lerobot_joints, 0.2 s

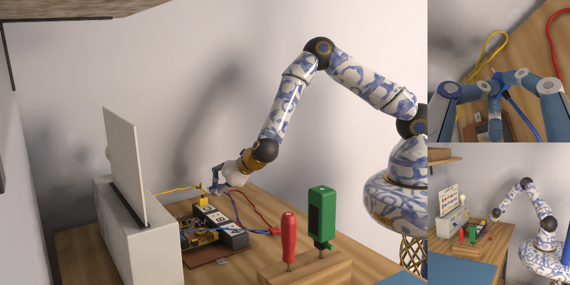R joints 50 48 32 111 63 -54 136, 529 -360 63, 29 -73 -62, -24 57 -78, 14, tips 0 -7 140, 18 3 144, -19 4 144. Torso joints 526. Base. Camera 1015 659 520, -42 -87 -26, -89 45 -6
{"j1.pos": 49.9, "j2.pos": 47.7, "j3.pos": 32.2, "j4.pos": 110.6, "j5.pos": 63.1, "j6.pos": -53.7, "j7.pos": 135.6, "grip.pos": 10, "thumb_x.pos": 0.0, "thumb_y.pos": -6.9, "thumb_z.pos": 139.8, "index_x.pos": 18.2, "index_y.pos": 3.1, "index_z.pos": 144.3, "middle_x.pos": -19.4, "middle_y.pos": 3.9, "middle_z.pos": 144.0, "t1.pos": 526.4, "forward.pos": 0.0, "left.pos": 0.0, "turn_left.pos": 0.0}

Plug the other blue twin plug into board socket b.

{"j1.pos": 50.7, "j2.pos": 45.0, "j3.pos": 32.0, "j4.pos": 112.6, "j5.pos": 63.2, "j6.pos": -52.2, "j7.pos": 132.3, "grip.pos": 0, "thumb_x.pos": 0.0, "thumb_y.pos": 0.5, "thumb_z.pos": 135.3, "index_x.pos": -10.8, "index_y.pos": -4.9, "index_z.pos": 126.3, "middle_x.pos": 9.6, "middle_y.pos": -3.2, "middle_z.pos": 127.0, "t1.pos": 526.4, "forward.pos": 0.1, "left.pos": 0.0, "turn_left.pos": 0.0}
